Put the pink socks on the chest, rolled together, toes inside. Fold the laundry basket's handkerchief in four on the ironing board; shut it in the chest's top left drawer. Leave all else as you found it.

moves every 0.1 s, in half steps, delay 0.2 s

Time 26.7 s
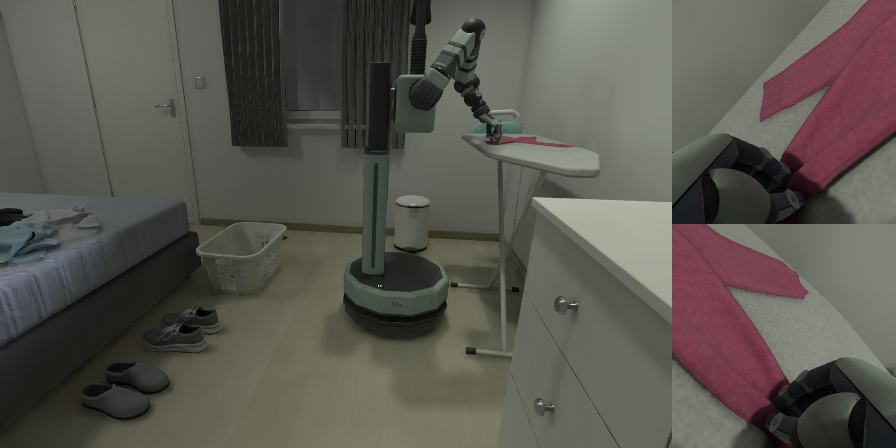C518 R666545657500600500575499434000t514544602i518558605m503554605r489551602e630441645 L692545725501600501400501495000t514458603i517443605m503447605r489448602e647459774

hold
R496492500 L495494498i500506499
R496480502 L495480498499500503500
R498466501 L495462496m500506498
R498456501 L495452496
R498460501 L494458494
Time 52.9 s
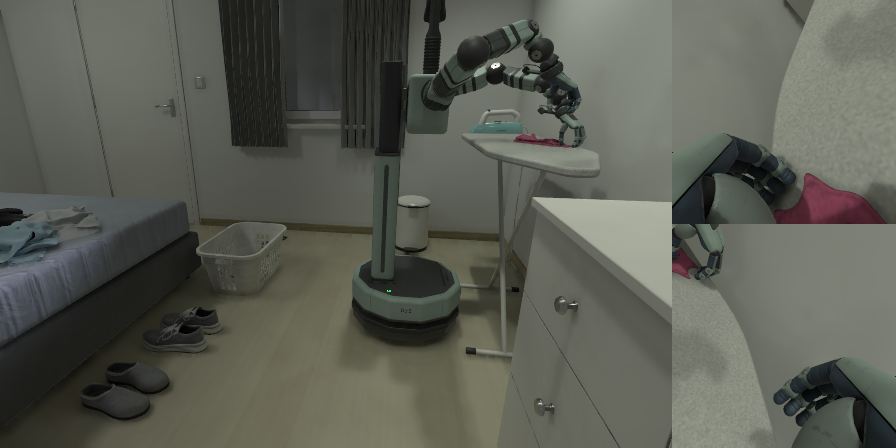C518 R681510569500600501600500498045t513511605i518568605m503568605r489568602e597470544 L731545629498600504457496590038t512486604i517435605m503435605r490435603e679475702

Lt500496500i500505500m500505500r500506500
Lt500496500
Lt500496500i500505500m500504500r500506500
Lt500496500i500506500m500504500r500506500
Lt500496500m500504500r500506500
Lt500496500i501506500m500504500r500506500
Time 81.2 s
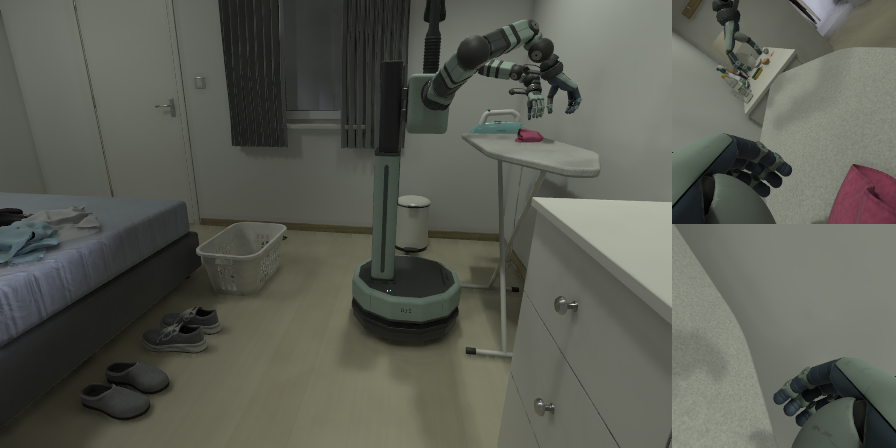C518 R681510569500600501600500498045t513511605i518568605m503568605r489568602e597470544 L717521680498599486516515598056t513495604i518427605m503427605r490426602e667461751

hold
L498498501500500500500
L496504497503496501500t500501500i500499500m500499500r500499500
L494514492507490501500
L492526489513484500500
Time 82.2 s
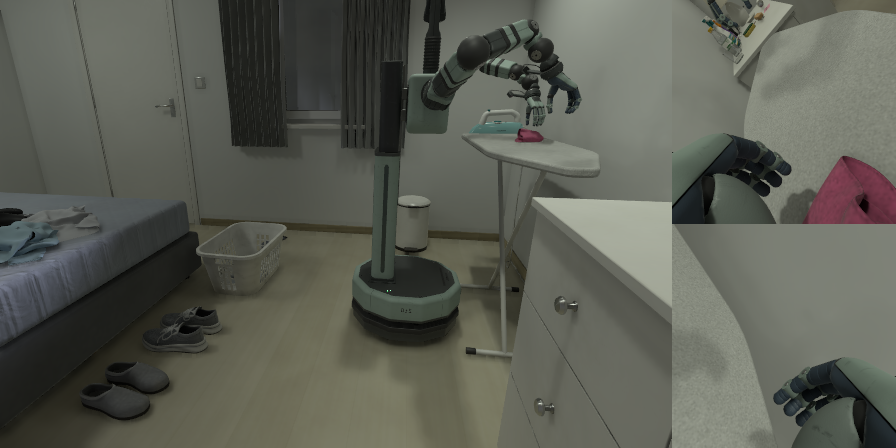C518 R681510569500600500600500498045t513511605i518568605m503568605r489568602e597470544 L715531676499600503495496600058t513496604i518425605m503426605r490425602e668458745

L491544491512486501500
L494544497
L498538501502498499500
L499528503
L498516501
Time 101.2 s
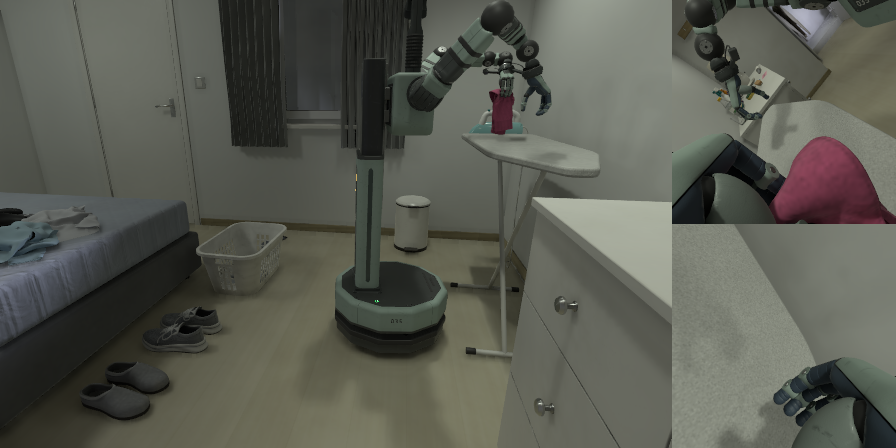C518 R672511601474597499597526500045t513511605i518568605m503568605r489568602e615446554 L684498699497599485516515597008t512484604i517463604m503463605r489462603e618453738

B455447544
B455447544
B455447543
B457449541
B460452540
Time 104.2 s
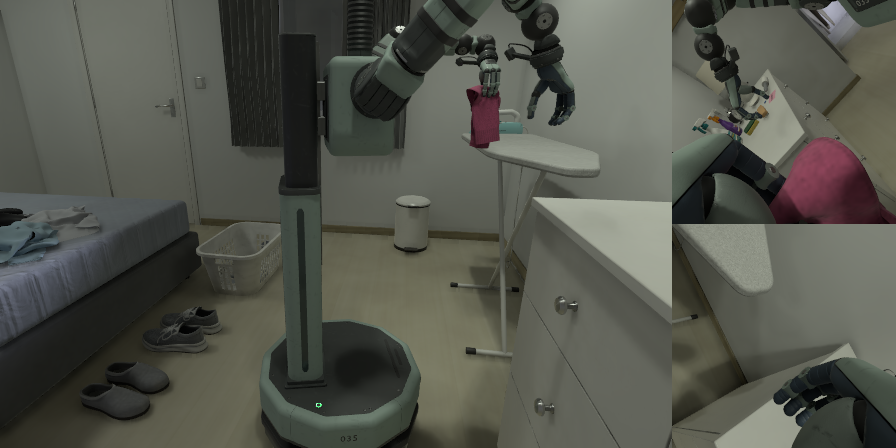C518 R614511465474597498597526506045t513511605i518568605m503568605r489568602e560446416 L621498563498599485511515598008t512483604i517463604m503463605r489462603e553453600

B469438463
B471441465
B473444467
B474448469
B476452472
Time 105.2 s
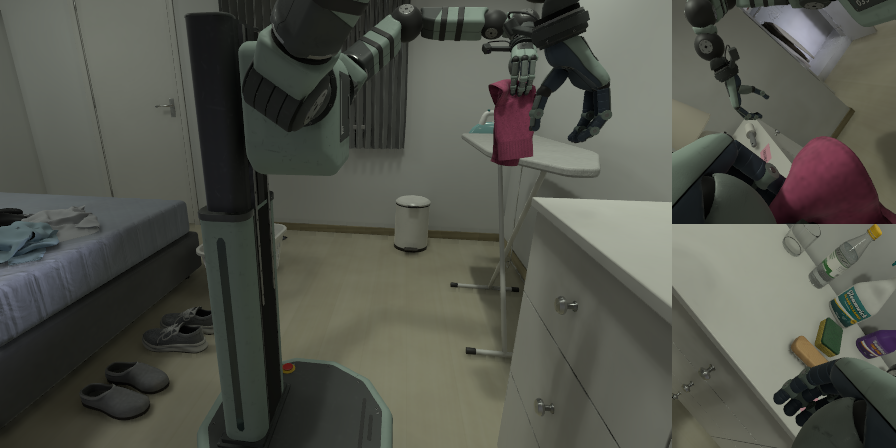C518 R574511385475597504595525484045t513511605i518568605m503568605r489568602e510446349 L603498479495599486533515593008t513483604i517463604m503463605r489462603e545453530

B494488493
B498494497
hold
hold
hold
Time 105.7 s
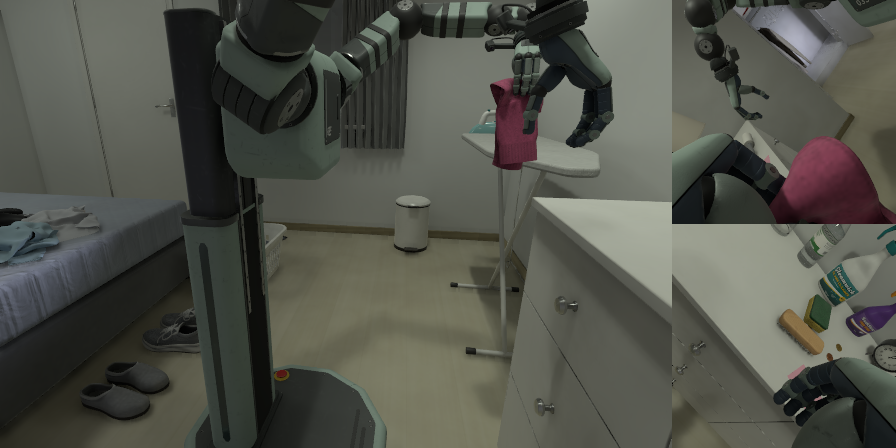C518 R569511377475597504595525481045t513511605i518568605m503568605r489568602e504446343 L600498470495599486535515592008t513483604i517463604m503463605r489462603e544453523

hold
hold
hold
hold
hold
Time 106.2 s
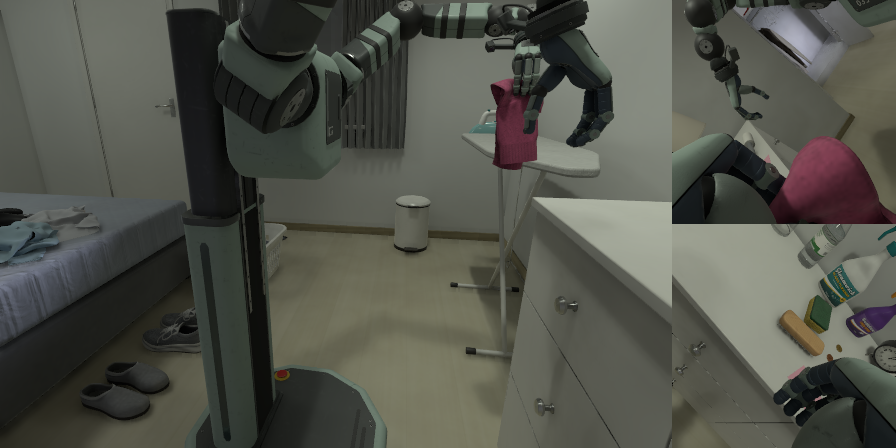C518 R569511378475597504595525481045t513511605i518568605m503568605r489568602e504446343 L600498471495599486535515592008t513483604i517463604m503463605r489462603e544453523

hold
hold
hold
hold
hold
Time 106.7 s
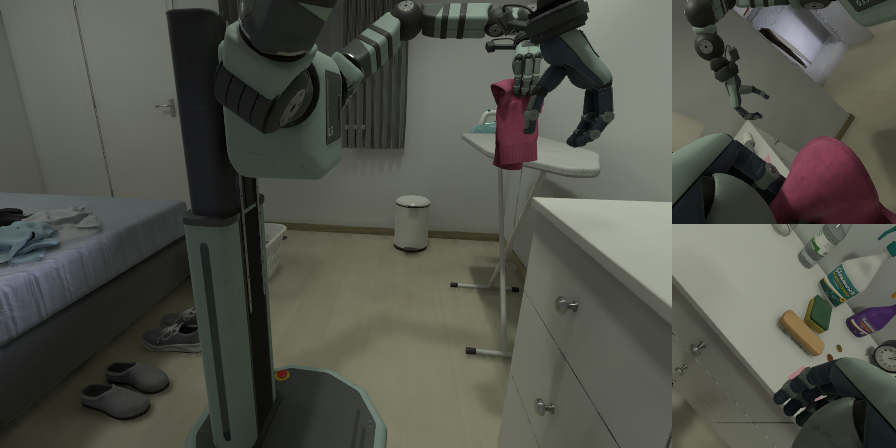C518 R569511378475597504595526481045t513511605i518568605m503568605r489568602e504446343 L600498471495599486535515592008t513483604i517463604m503463605r489462603e544453523

hold
hold
R501510506500500496500t500499500i500501500r500501500 L508504489500492500500
R505520513498500492500 L521508475500482500500
R508530519498500488500 L535512463500474500500
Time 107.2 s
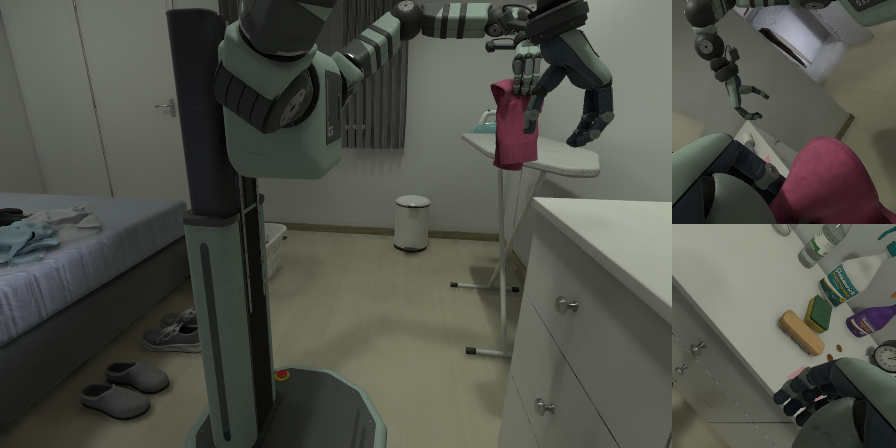C518 R569512378475597504595525481045t513511605i518568605m503568605r489568602e504446343 L601498471495599486535515593008t513483604i517463604m503463605r489462603e544453523

R510538524497500486500 L542516455500466500500
R511542526498500483500 L546518451500464500500
R511542528498500483500 L548518450502462499500
R511542528498500483500 L548518450502462499500
R511544528497500481500 L548518450499462498500
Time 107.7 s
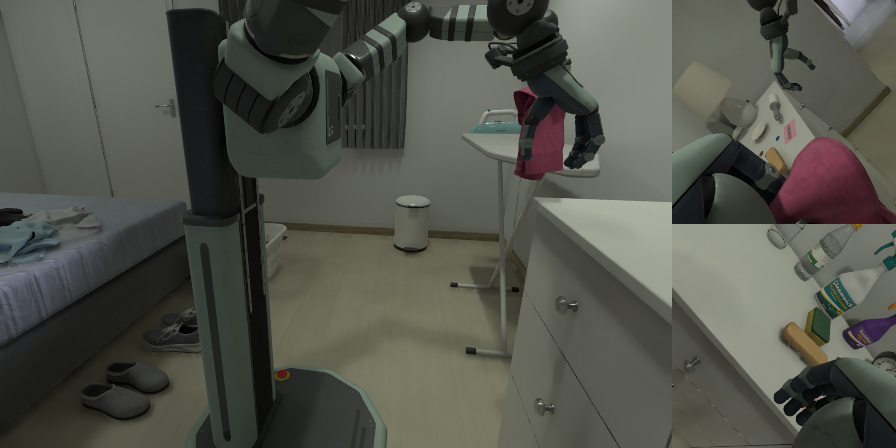C518 R573521384487599502597513481046t513510605i518569605m503568605r489569602e508448344 L612503460498599485508515599008t512483604i517463604m503463605r489462603e548455518

R511544528497500481500 L548520450499462498500
R511542528498500483500 L546520451500462500500
R512542527498500483500 L543522450502468499500
R512544527498500483500 L538528448503474501500
R511544528498500483500e548530535 L531540447504484500500
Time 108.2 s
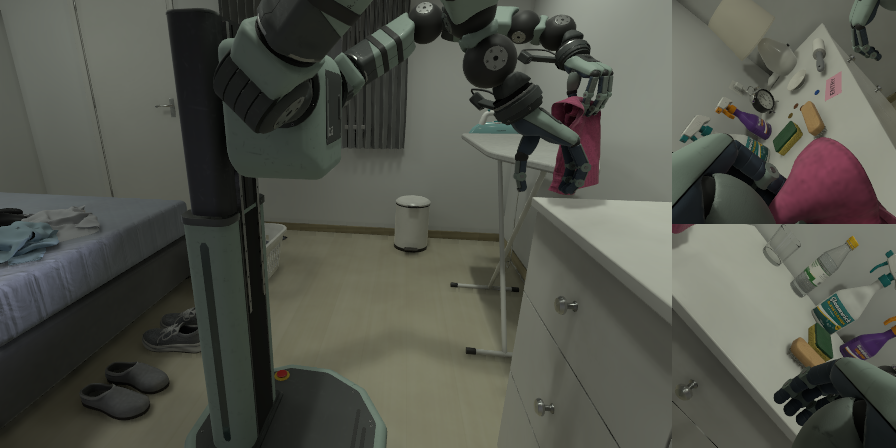C518 R578535392505600499598495481046t513510605i518569605m503568605r489569602e519451352 L627509445504599487471514595008t511483604i517463604m503463605r489462603e554458506

R511544528496500484500 L525548448505492502500
R511544528495500482500 L520550448505496502500
R511540528498500483500 L517550448505498502500
R508532523499500485500 L517550450504500500500
R504524516499500489500 L515550451504500500500
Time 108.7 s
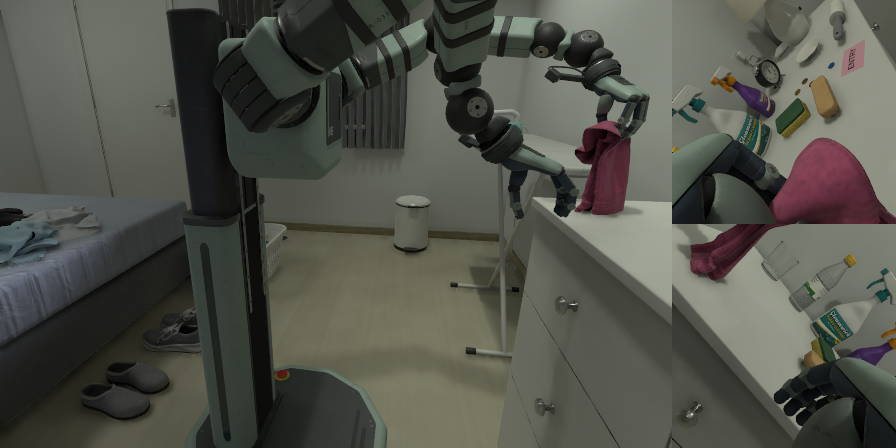C518 R582547400520598496596479481046t513510605i518569605m503568605r489569602e532458364 L635522431503600492463509592008t511483604i517463604m503463605r489462603e561467491

R501514511 L514550454
R499506503499500498500 L513546457
R497502499499500498500 L510542468495500498500
R497498499 L505536479488500495500
L498524501482500492500
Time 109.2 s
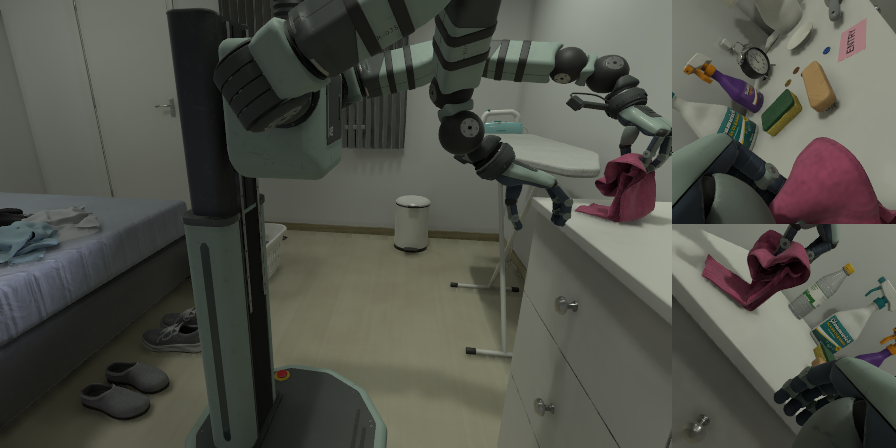C518 R583551402526597495595474481046t513510605i518569605m503568605r489569602e535461369 L639535419503600492463508593008t511483604i517463604m503463605r489462603e564482477

L492514518474500489500
L486506528467500486500
L484506534465500485500
L483508536465500485500
L482514539464500487500
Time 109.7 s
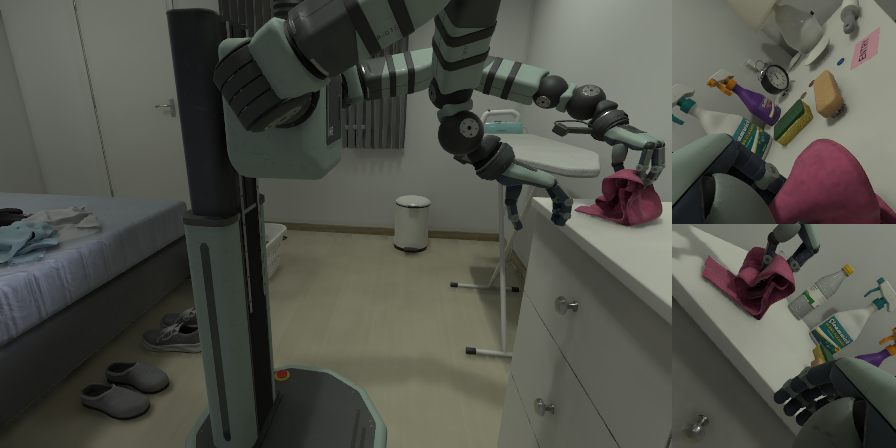C518 R583550402526597495595474481046t513510605i518569605m503568605r489569602e535461369 L638540422513594469465534587008t511483604i517463604m503463605r489461603e566483495

L481520542464500487500e493558572
L481522542466500487500e490566562
L483520536473500487500
L486514525479500491500
L490506512
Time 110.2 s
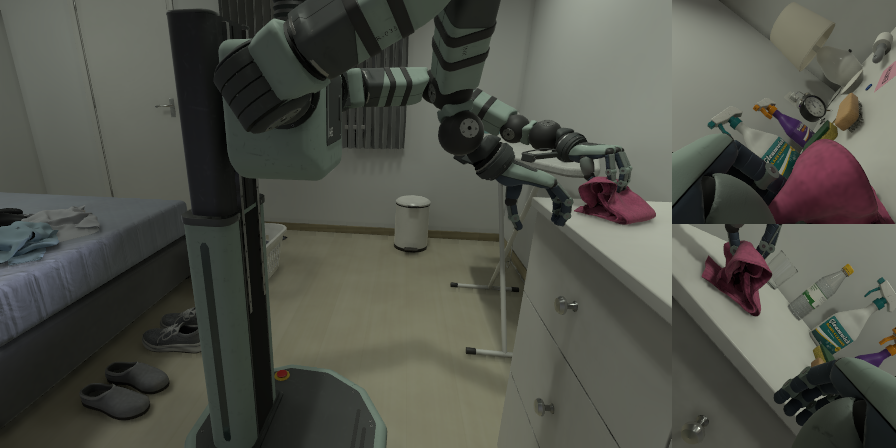C518 R583550402526597495595474481046t513510605i518569605m503568605r489569602e535461369 L634545432524578442471563572008t511483604i517463604m503462605r489461603e564496513

hold
hold
R497500499 L497498499500500500500
hold
hold
hold
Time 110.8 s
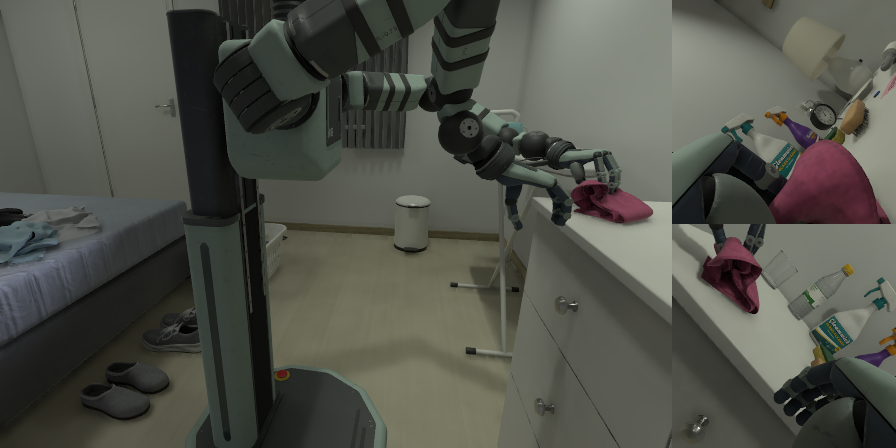C518 R583550402526597495595474481046t513510605i518569605m503568605r489569602e535461369 L633546434525574438472567569008t512483604i517463604m503462605r489461603e563498515

hold
Lt502485497i499506497m501502498r500498500
L496500497t502490499i500495501m500492500r499490501
Lt501497500i501483502m500484501r500484500
Lt501500500i500480501m500483500r499482500
Li500480500m501482499r501489499
Li500487499m501489499r501492499
Li500496500m500495500
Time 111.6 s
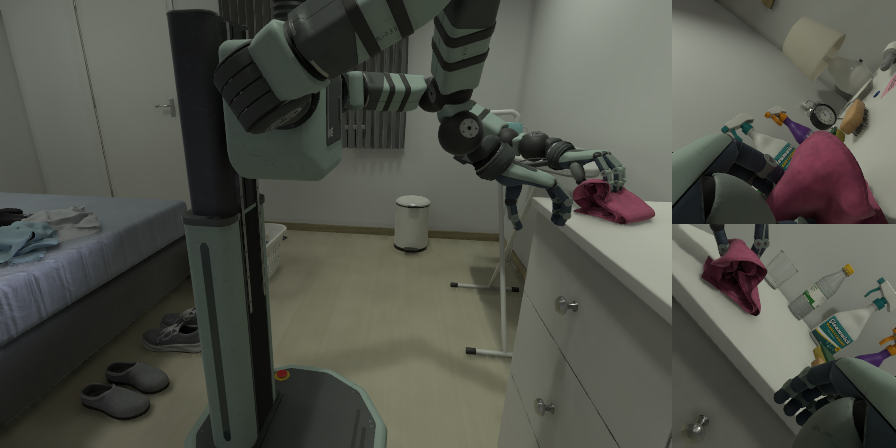C518 R583550402526597495595474481046t513510605i518569605m503568605r489569602e535461369 L633546433525574438472567569019t512481604i518449606m503449606r489447603e563498515

hold
Li500502500
Lr500499500
L499498498
hold
L497498499
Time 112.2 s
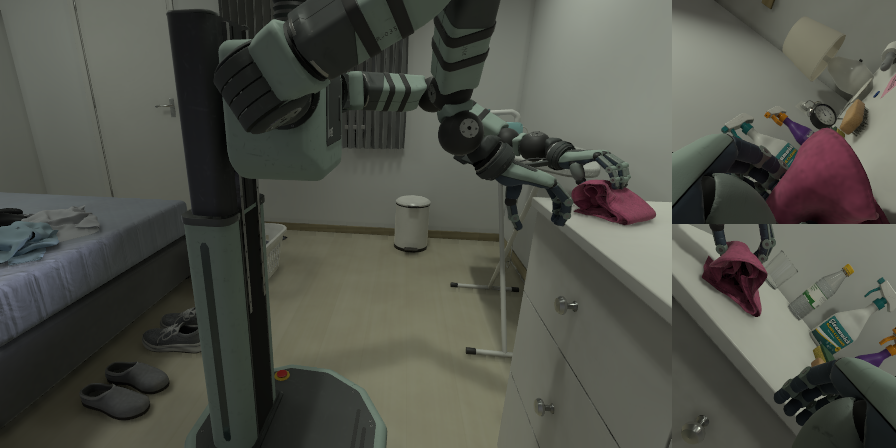C518 R583550402526597495595474481046t513510605i518569605m503568605r489569602e535461369 L633546433525574438472567569031t513482604i518439605m503439606r489439602e563498515

L496496502503500501500
L493492508506500503500
L490484515510500506500
L489474517512500505500
L489460517514500504500
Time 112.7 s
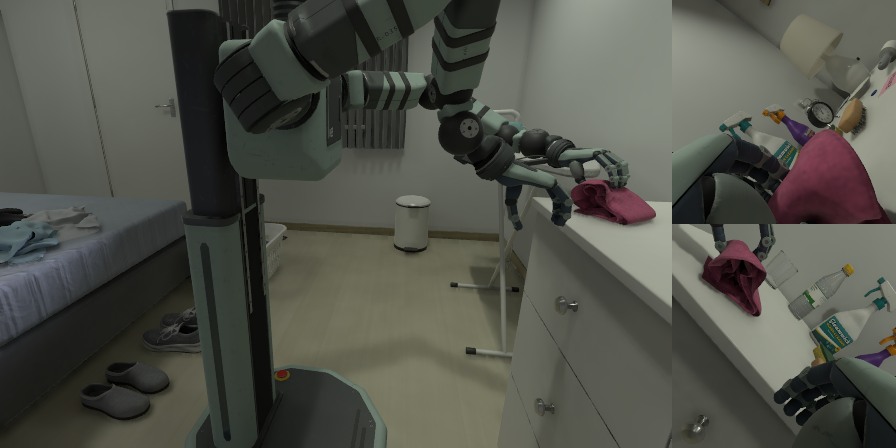C518 R583550402526597495595474481046t513510605i518569605m503568605r489569602e535461369 L633545435523577441471563572031t513482604i518439605m503439606r489439602e563495516

L489450508517500507500t500504500i500496500m500496499r500496500
L487446500520500508500t500507500i500492500m500493499r500492500
L483446493525502509500t500507500m500493500
L482450492530502514500
L483452489533500514500
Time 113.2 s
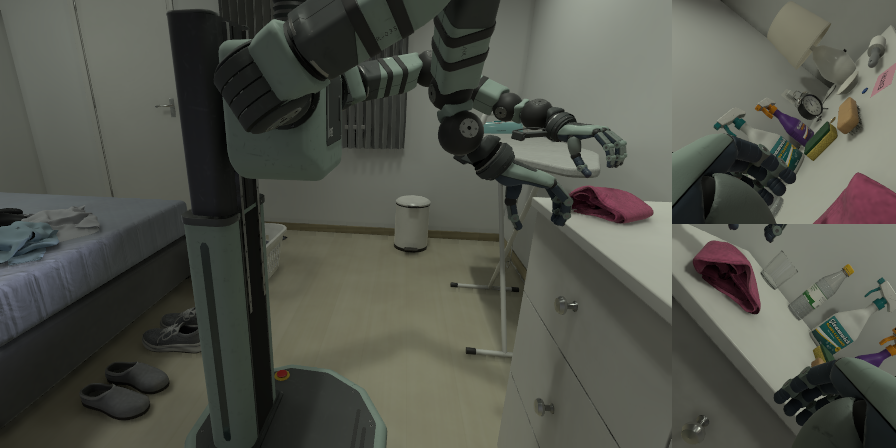C518 R583550402526597495595474481046t513510605i518569605m503568605r489569602e535461369 L630534438519586453468551580040t513486604i518434605m503434605r489434602e560482518

L483454489534500513500
L485458492531500511500
L486466494523500508500
L489478497514500506500
hold
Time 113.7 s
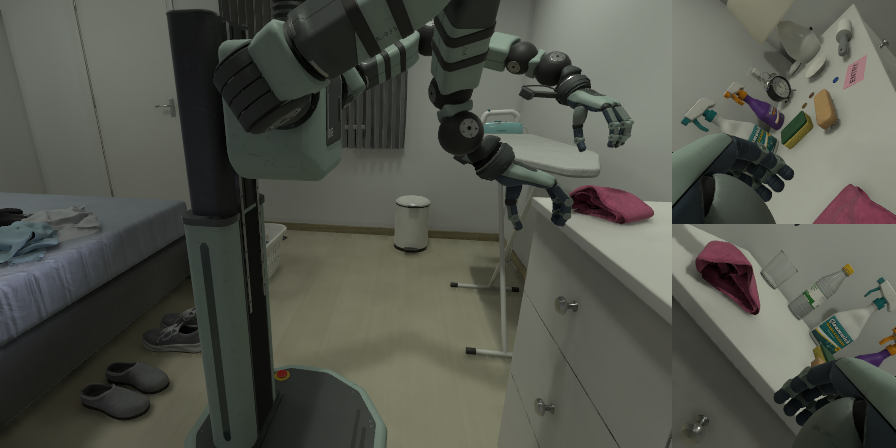C518 R583550402526597495595474481046t513510605i518569605m503568605r489569602e535461369 L626522437507598481463521591046t513490604i518431605m503432605r489431602e556462507

hold
hold
hold
hold
R501520502500500496500 L490496507504494503500
R507546505497500490500 L483496518508486507500
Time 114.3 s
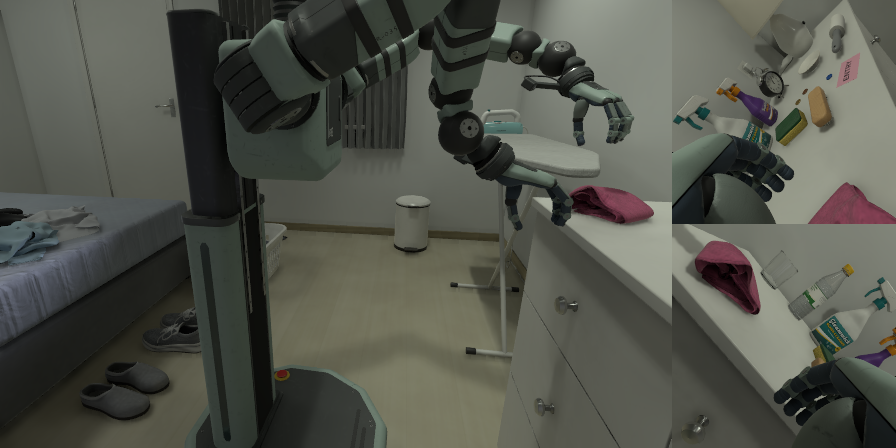C518 R583550402526597495595474481046t513510605i518569605m503568605r489569602e535461369 L625521437506598484463518591046t513490604i518431605m503432605r489431602e556461506

R513570507496500484500 L473494530512478510500e483476516
R515586508496500480500 L467496540513474511500e479472520
R515584508494500476500 L464494544514472513500
R513570507496500475500e526606545 L467494540514472513500
R505540504498498483500e512582498 L476494524509482509500
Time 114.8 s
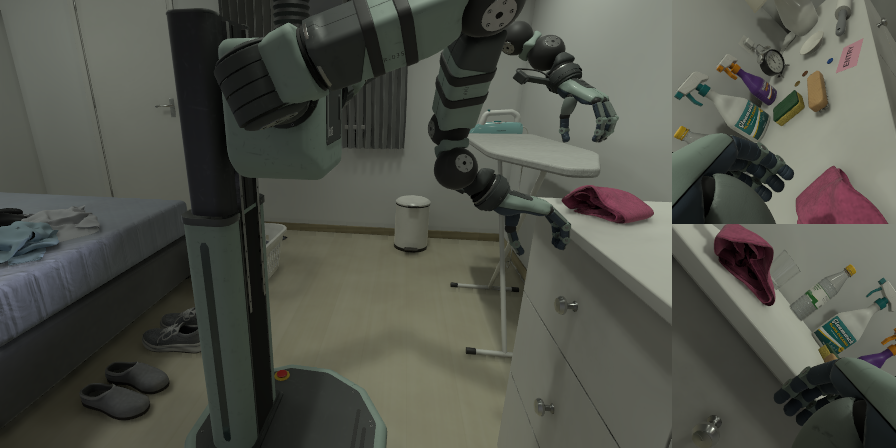C518 R587567403537592492591462482046t513510605i518569605m503568605r489569602e545480382 L620520445501600493447506584046t513490604i518431605m503432605r489431602e550454510

R497514499e505556459
Re499542444
Re492542443
R496498502e491548444 L497498499t500499500i500501500m500501500r500501500e505496497
R498512505498500488500e474592426 L484494513505490504500e496484500
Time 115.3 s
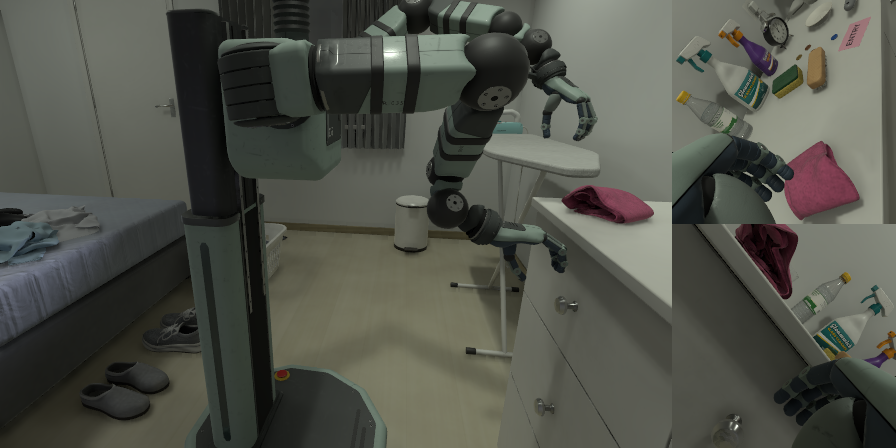C518 R589574404546588491587453483046t513510605i518569605m503568605r489569602e546495377 L616520449496600498438499578046t513490604i518431605m503432605r489431602e547452511

R501526497495500473500e469602446 L465494528509478509500
R499534489493502465500e484570491 L452492533510470510500
R499530498494500463500e499536528 L446486531510466510500
R504530500494500467500e506520545 L443486530510466510500
R511532499495500473500e508516553 L440486527509466509500
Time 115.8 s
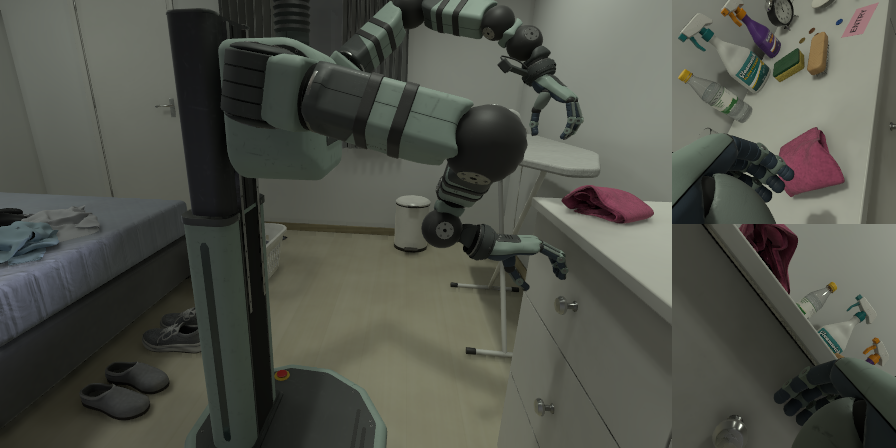C518 R591580403562578488576437485046t513510605i518569605m503568605r489569602e541517366 L608518455490599502426491566044t513489604i518432605m503432605r489432602e541445514

R519532497497500481500 L439484526509466509500
R525530496499498489500 L440484523509466509500
R527526495 L441486525507466510500
R524522494 L442486524506468508500
R516514496 L450486522506474508500
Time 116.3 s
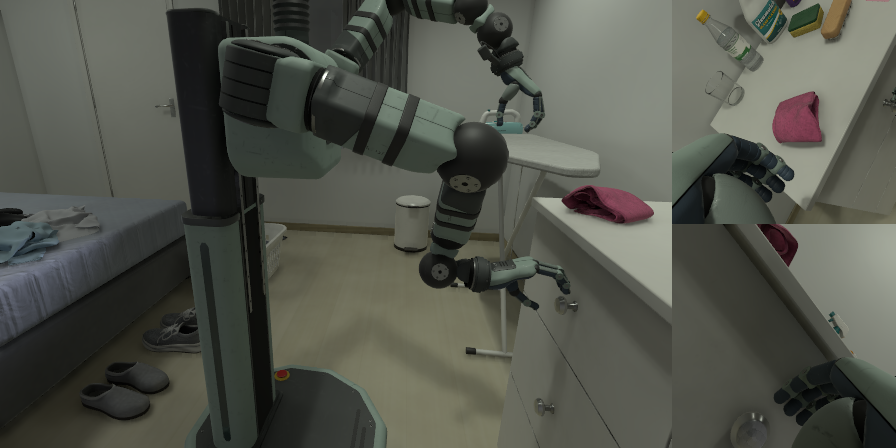C518 R596588403575564485563423488046t513510605i518569605m503568605r489569602e543519380 L593514463481598505410480538044t513489604i518432605m503432605r489432602e530438516

R507506496 L460490514506480506500
L477494508504488503500
hold
hold
R498498501
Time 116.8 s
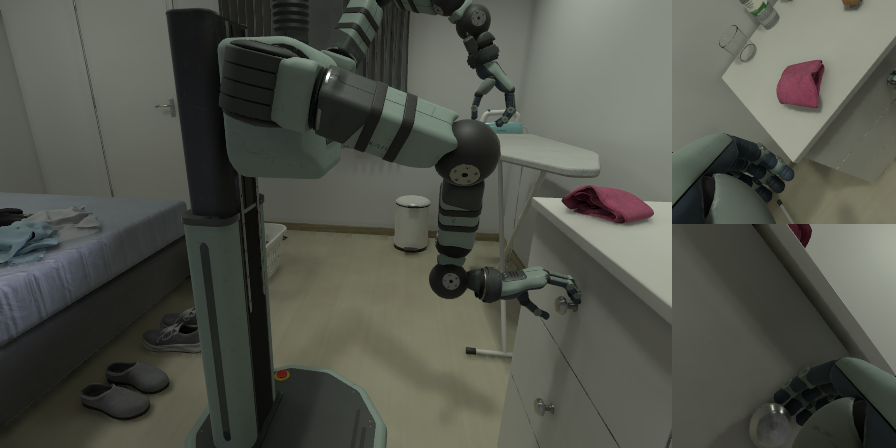C518 R600591402575564485563423488046t513510605i518569605m503568605r489569602e543519383 L583512467475597505405475519044t513489604i518432605m503432605r489432602e525435517

hold
Rt500503500i500497500m500498500r500497500 L496498497
Rt500505500i500495500m500495500r500495500
Rr500495500
Rt500505500i500495500m500495500r500495500
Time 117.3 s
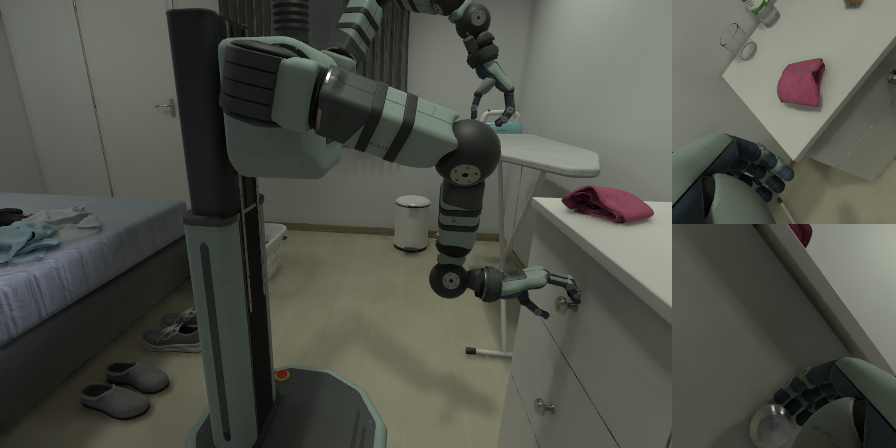C518 R600591402575564485563424488042t513512605i518567606m503566605r489567602e543519383 L583512467475597505405474519044t513489604i518432605m503432605r489432602e525435517

Rt500504500i500495500m500496500r500495500
Rt500504500i500494500m500496500r500495500
Rt500504500i500494500m500495500r500495500
Rt500505500i500499500m500501500r500495500
Rt500505500i500501500r500495500
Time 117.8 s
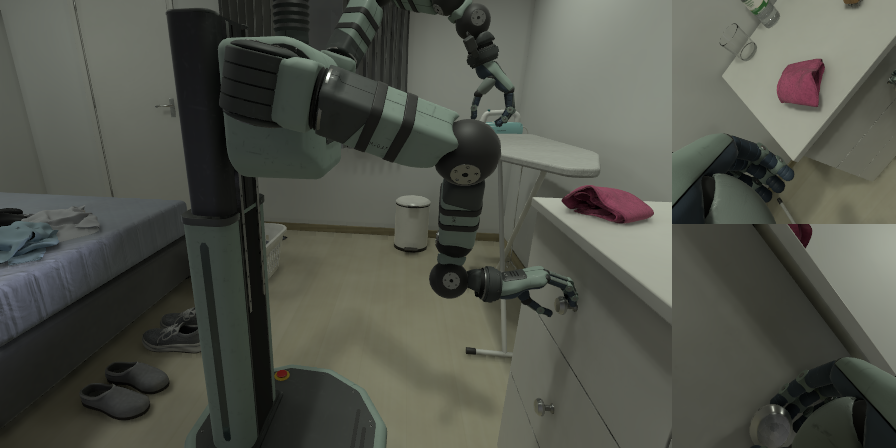C518 R600591402575564485563423488030t513518605i518560606m503561605r489559602e543519383 L583512467475597505405474519044t513489604i518432605m503432605r489432602e525435517

Rt500505500m500502500r500495500
Rt500505500r500495500
Rt500505500r500495500
Rt500505500r500495500
Rt500504499i500495499m500499500r500504500
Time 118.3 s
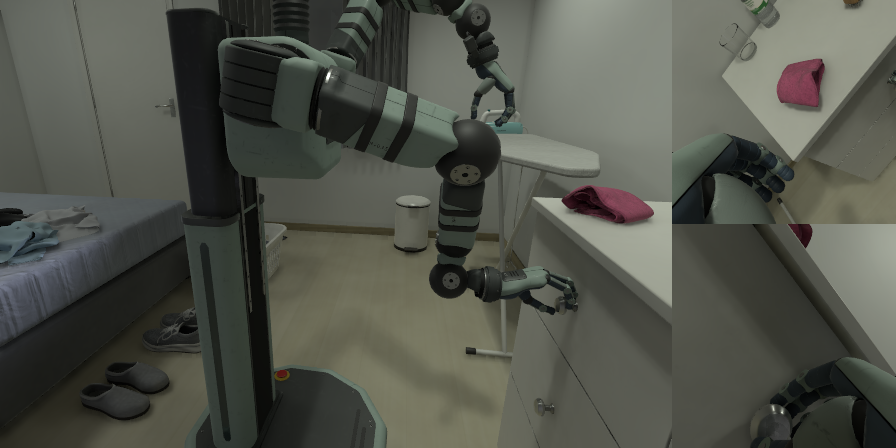C518 R600591402575565485563424488025t513525605i518562606m503562605r489552602e543519383 L583512467475597505405474519044t513489604i518432605m503432605r489432602e525435517

Rt502519493i499486497m500494499
Rt504532484i499478493m500489497
Rt505536479i499475491m500487496
hold
Ri499473490m501487495r500499500
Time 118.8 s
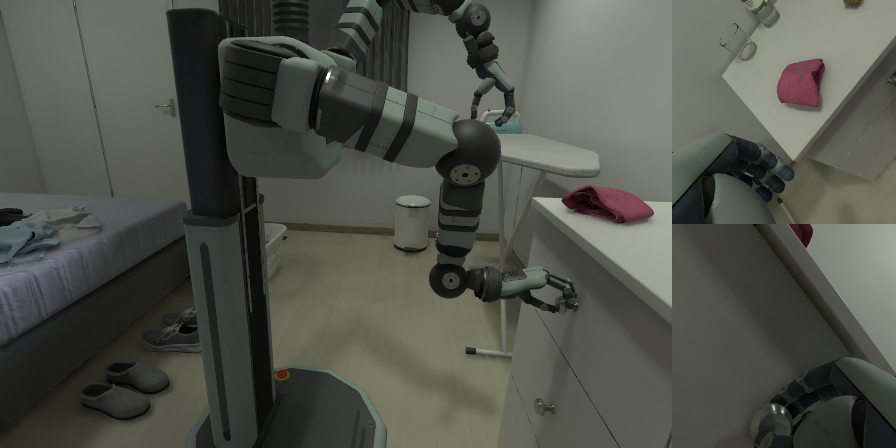C518 R600591402575565486564424488018t513530604i518560606m503560605r489555602e543519383 L583512467475597505405474519044t513489604i518432605m503432605r489432602e525435517

Rt505532481
hold
B499500500
Rt506531481i490479491m500486494 B492500500
Rt506530481i490484493m500487494 B481500500
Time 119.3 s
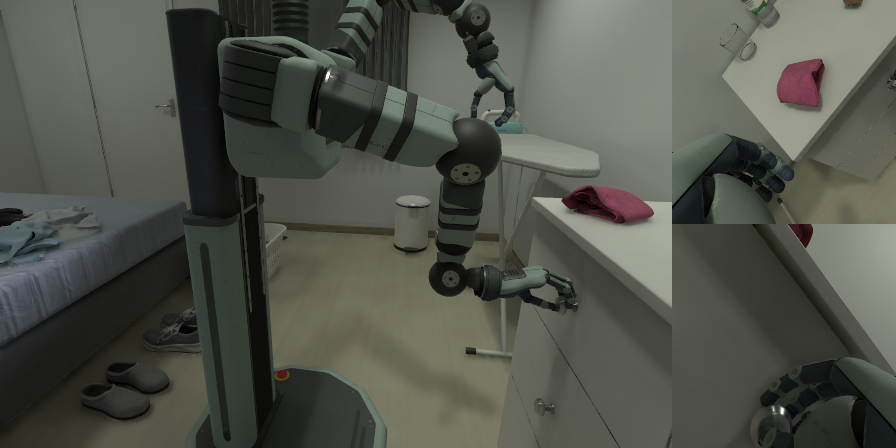C518 R599591403574566486564425487011t512533602i527553604m503561606r489555602e543519383 L583512467475597505405474519044t513489604i518432605m503432605r489432602e525435517

Rt506528482i490481492m501483493r500499500 B469500500
Rt504521488i491476490m502478491r500496500 B459500499
Rt503513492i492476491m502480493r501496499 B450500499
B443500499
Ri494475490m501480492 B438500500
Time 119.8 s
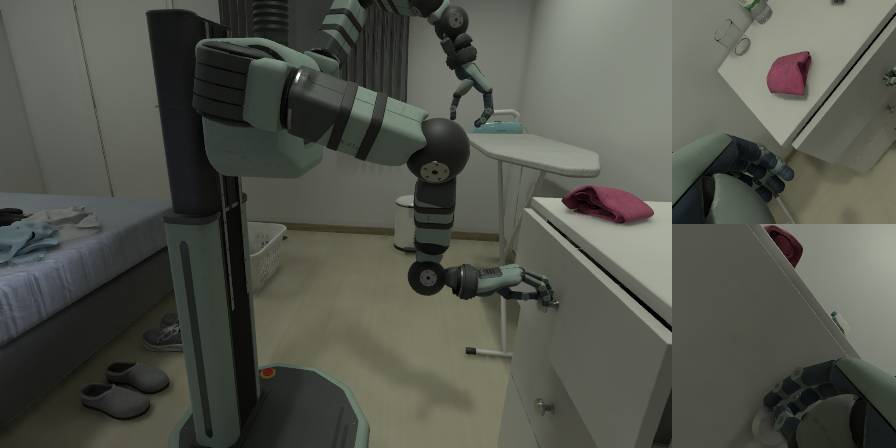C518 R583591406575565486564424488000t513549595i522558606m503565608r489555603e526519387 L566512471475597505405474519044t513489604i518432605m503432605r489432602e507435521

Rt504514490 B435500500
B434500499
B434500499
B436500500
B442500500
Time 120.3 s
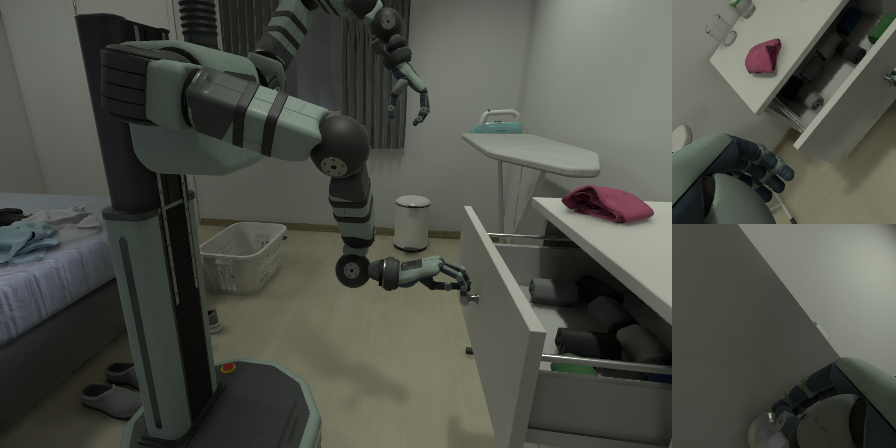C518 R549589413576564486563423489000t513551595i514559606m503561606r490553602e491518394 L531512478475597505405474519044t513489604i518432605m503432605r489432602e473435527

B448500500
B456500500
B465500500
B476500500
B488500500
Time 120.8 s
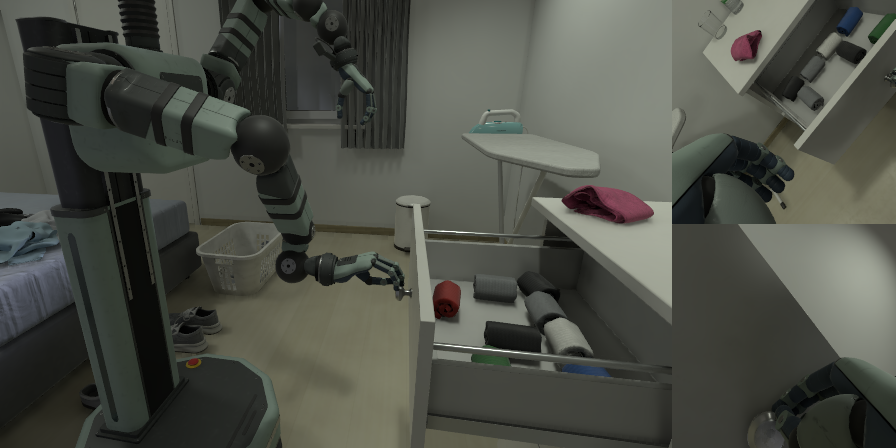C518 R522589418576563486562423489000t513551595i514559606m503561606r490553602e465519399 L505512483475597505405475519044t513489604i518432605m503432605r489432602e448435532

hold
hold
hold
hold
hold
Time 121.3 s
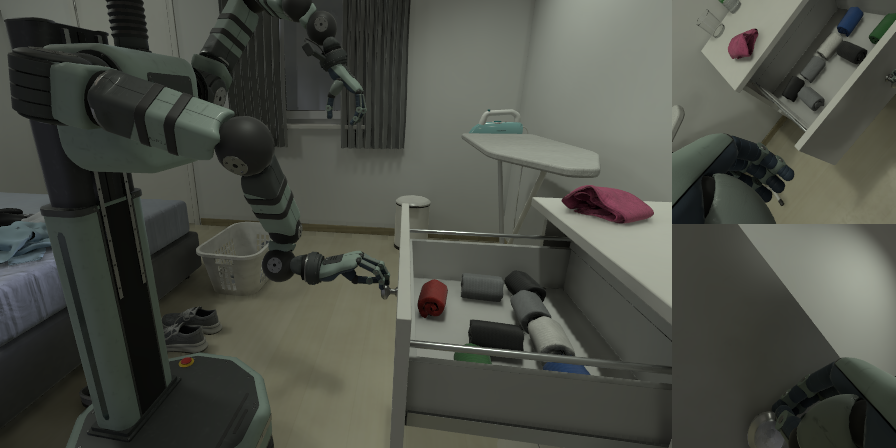C518 R519589419576563486562423489000t513551595i514559606m503561606r490553602e462519399 L503512483475597505405474519044t513489604i518432605m503432605r489432602e445435532

hold
hold
R499500498500500500500
hold
hold
hold
